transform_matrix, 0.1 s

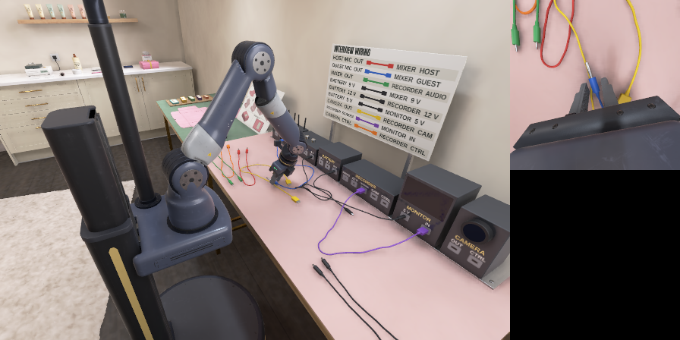R 441 115 841, -14 40 -91, 94 33 0, 26. Base. Camera -42 -670 1429, 38 77 -51, 89 -45 -1
matrix: -0.299 0.945 -0.135 0.441 0.857 0.328 0.398 0.115 0.420 0.003 -0.907 0.841; gripper: 0.026
base: 0.000 0.000 0.000

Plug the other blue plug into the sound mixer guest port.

matrix: -0.299 0.945 -0.137 0.441 0.857 0.328 0.398 0.116 0.421 0.002 -0.907 0.838
